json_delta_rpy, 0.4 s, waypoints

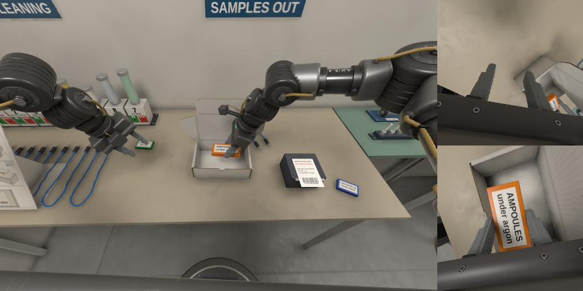R 518 -16 122, 0 41 -91, 100 -6 -3, 47. L 478 281 166, 25 -30 -92, 63 -67 39, 45. Base. Head 2 49. Camera 129 4 593, 65 2 -76, 4 -100 0

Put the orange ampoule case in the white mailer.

{"right": {"position": {"x": 3.1, "y": 15.2, "z": -9.0}, "rotation": {"roll": 1.7, "pitch": -1.5, "yaw": 4.1}, "grip": 0.39}, "left": {"position": {"x": -0.5, "y": -0.4, "z": 0.4}}, "base": {"forward": 0.1, "left": 0.0, "turn_left": 0.0}}
